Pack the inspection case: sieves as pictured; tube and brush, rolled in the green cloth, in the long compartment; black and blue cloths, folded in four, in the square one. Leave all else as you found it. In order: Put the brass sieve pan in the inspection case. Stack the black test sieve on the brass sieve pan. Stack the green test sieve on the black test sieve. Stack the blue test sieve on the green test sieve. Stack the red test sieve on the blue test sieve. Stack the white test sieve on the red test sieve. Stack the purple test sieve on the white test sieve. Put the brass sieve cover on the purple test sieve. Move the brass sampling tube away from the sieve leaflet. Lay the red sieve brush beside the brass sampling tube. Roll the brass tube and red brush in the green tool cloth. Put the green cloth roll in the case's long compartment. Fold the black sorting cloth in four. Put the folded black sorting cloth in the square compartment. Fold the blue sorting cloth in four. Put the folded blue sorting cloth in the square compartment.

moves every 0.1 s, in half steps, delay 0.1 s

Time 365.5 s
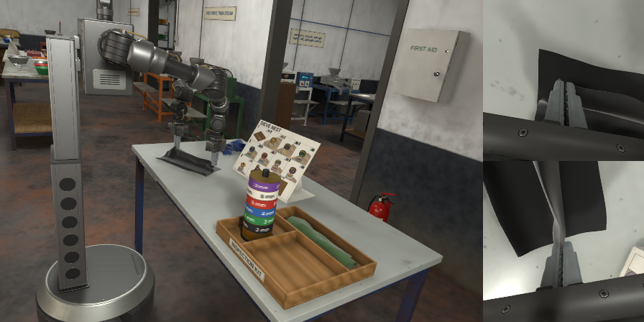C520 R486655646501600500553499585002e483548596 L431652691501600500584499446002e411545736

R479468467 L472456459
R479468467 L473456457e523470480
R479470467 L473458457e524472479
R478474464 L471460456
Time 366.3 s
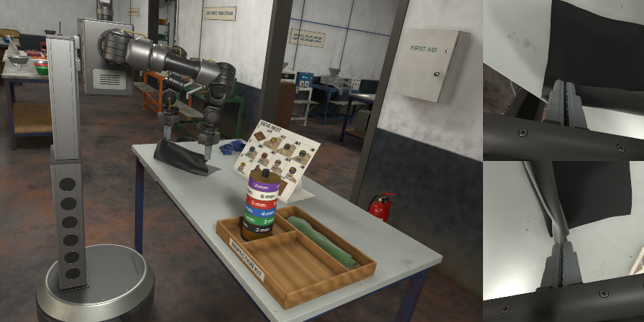C520 R478645633500600500553500585002e489542584 L421638675501600500584499446002e418538728

R472502454 L464502443
R472506454 L464506443
R478514464 L472520459
R489530481e497518492 L486540479
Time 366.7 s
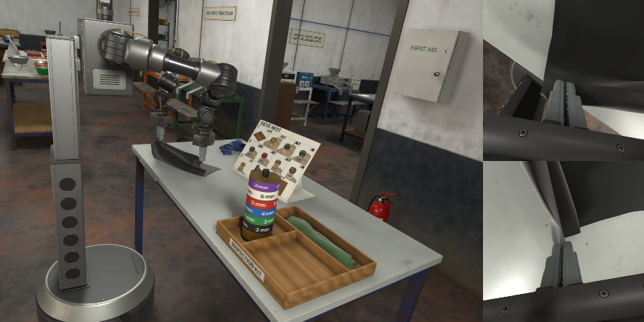C520 R472645623500600500553500585002e491543575 L413638663500600500584500446002e425543715

R503538504e494522508 L503552508
R514534525e491518522 L519548530
R520528535500502500500 L527540548
R523520539 L530532551
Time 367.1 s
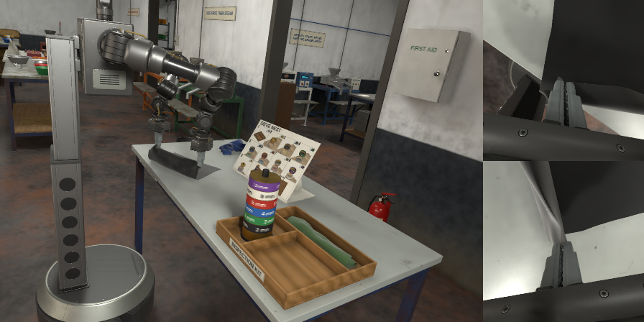C520 R473652625500600500553500585002e489547579 L414647664500600500584500446002e421549719

R523520539 L532528552
R525520540 L531528549e477500536
R523522539 L531530549
R526522538 L531532549
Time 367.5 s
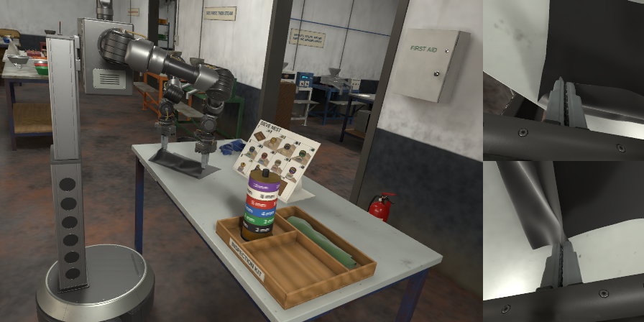C520 R477655631500600500554500584002e487549583 L419652673500600500584500446002e417550725

R526524538 L531532549
R525524539 L529532548
R525522539 L529530548
R526520542 L531530549
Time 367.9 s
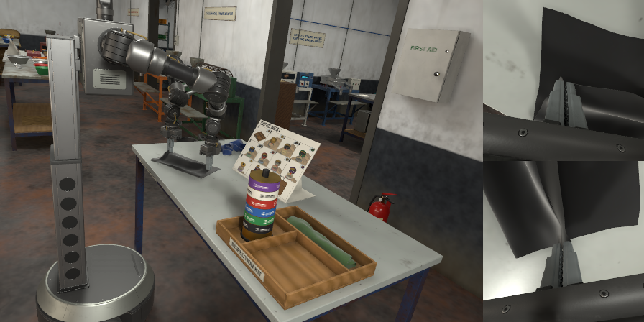C520 R482661640500600500554500584002e483553593 L426659684500600500584500446002e412552731

R525520540 L530526547
R522518536 L528522546
R520512531 L523514539
R518508527 L519510532
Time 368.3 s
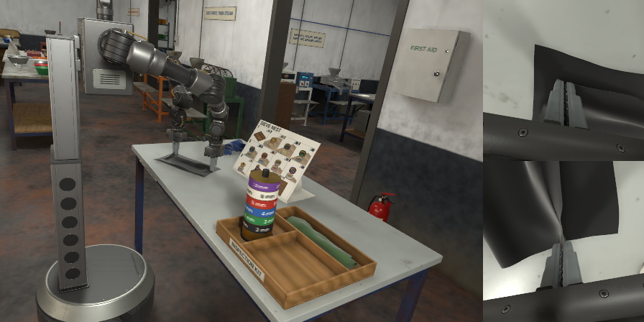C520 R487664647500600500554500584002e478556601 L432664693500600500584500446002e410553733

R514504521 L516506526e491506509
R511502514 L512504520e489510508
R507502508 L507502513e490510506
hold
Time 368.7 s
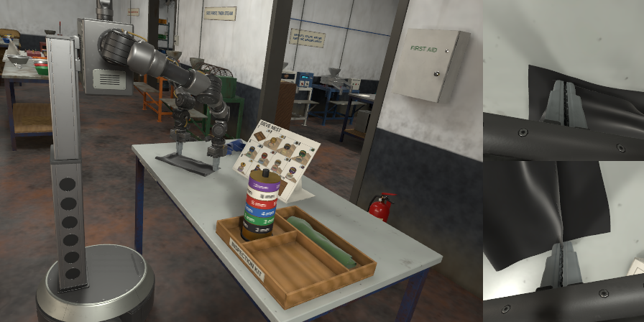C520 R489665651500600500554500584002e475558605 L435665697500600500584500446002e408555735

hold
hold
R501500503 L499498502
R500500509 L499500506
